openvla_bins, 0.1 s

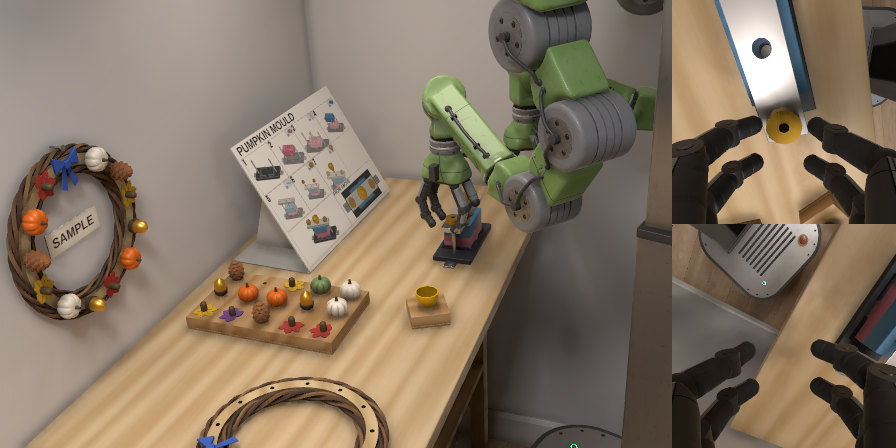R 401 -80 1692, 10 89 44, -99 13 -4, 46, tips 18 -31 147, 18 31 147, -18 31 146, -18 -31 147. L 224 -8 1605, 10 89 44, 75 23 -62, 37, tips 19 27 147, 18 -26 147, -18 -26 147, -18 26 147. Base. Camera 818, -9 -89 -44

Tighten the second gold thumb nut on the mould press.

128 128 128 128 128 128 93 128 128 128 128 128 128 128 128 128 128 128 128 131 128 128 125 97 112 49 128 124 128 128 132 128 128 133 128 128 124 128 128 128 128
